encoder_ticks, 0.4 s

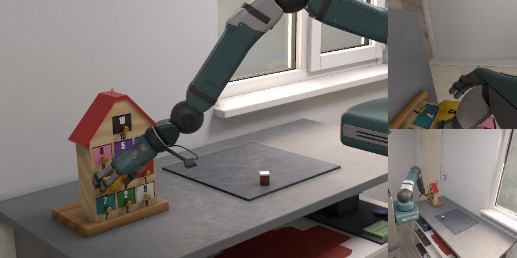R joints -55 57 89 -21 -55, 480 570 130, 67 9 -74, -11 99 3, 59, tips 15 10 125, 21 83 125, 4 83 125. Torso joints 789. Base. Camera -755 1270 638, 77 -58 -26, -61 -79 -3
1421,2699,3059,1807,1421,59,15,10,125,21,83,125,4,83,125,789,0,0,2048

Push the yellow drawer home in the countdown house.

1423,2666,3127,1770,1564,59,15,10,125,21,83,125,4,83,125,789,0,0,2048
